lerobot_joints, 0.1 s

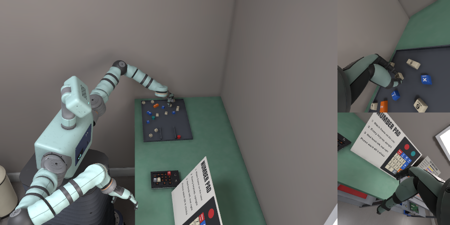R joints 78 104 -43 136 -120 89 -147, 420 -281 224, 0 0 -100, 100 0 0, 81, tips 13 -10 103, 18 89 104, 3 90 105. L joints 101 106 -121 96 -140 67 -96, 424 651 41, 2 6 -100, -26 -96 -6, 6, tips 13 -25 104, 14 -49 106, 6 -37 54. Torso joints 200. Camera 723 -985 1331, -14 76 -63, 98 21 3
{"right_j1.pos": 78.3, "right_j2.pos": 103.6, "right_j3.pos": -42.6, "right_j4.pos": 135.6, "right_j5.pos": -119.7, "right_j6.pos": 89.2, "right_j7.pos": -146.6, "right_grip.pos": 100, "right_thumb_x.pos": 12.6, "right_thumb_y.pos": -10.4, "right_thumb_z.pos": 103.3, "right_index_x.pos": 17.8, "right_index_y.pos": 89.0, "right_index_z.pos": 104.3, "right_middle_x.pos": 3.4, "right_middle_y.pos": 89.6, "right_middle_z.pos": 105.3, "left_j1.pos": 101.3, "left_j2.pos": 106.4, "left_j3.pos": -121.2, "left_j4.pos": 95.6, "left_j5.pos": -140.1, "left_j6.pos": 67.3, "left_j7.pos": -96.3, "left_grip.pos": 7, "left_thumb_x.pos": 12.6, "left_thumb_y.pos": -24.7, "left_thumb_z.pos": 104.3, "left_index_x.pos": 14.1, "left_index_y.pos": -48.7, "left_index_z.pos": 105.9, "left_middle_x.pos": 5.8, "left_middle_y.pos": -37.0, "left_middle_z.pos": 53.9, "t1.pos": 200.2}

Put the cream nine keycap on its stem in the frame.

{"right_j1.pos": 78.3, "right_j2.pos": 103.6, "right_j3.pos": -42.6, "right_j4.pos": 135.6, "right_j5.pos": -119.7, "right_j6.pos": 89.2, "right_j7.pos": -146.6, "right_grip.pos": 100, "right_thumb_x.pos": 12.6, "right_thumb_y.pos": -10.3, "right_thumb_z.pos": 103.3, "right_index_x.pos": 17.8, "right_index_y.pos": 89.0, "right_index_z.pos": 104.3, "right_middle_x.pos": 3.4, "right_middle_y.pos": 89.6, "right_middle_z.pos": 105.3, "left_j1.pos": 102.6, "left_j2.pos": 101.7, "left_j3.pos": -119.5, "left_j4.pos": 100.9, "left_j5.pos": -143.4, "left_j6.pos": 87.8, "left_j7.pos": -86.4, "left_grip.pos": 0, "left_thumb_x.pos": 13.5, "left_thumb_y.pos": -33.6, "left_thumb_z.pos": 102.1, "left_index_x.pos": 15.2, "left_index_y.pos": -39.9, "left_index_z.pos": 102.9, "left_middle_x.pos": 5.8, "left_middle_y.pos": -37.8, "left_middle_z.pos": 52.6, "t1.pos": 200.2}
